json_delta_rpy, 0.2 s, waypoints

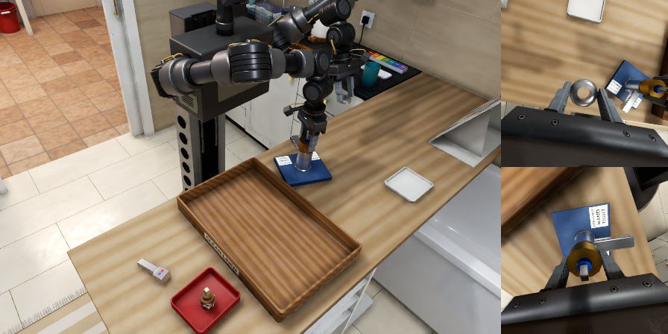R 474 0 979, 0 0 -100, -91 41 0, 54. L 458 217 1072, 37 -4 -93, -11 -99 0, 49. Base. Camera 999 -842 1728, -51 54 -67, 70 71 5

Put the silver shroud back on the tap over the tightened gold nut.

{"right": {"position": {"x": 1.1, "y": -0.1, "z": 0.0}, "rotation": {"roll": 0.5, "pitch": 0.0, "yaw": -10.5}, "grip": 0.40}, "left": {"position": {"x": 0.1, "y": -0.2, "z": 0.2}, "grip": 0.36}, "base": {"forward": 0.1, "left": 0.0, "turn_left": 0.0}}
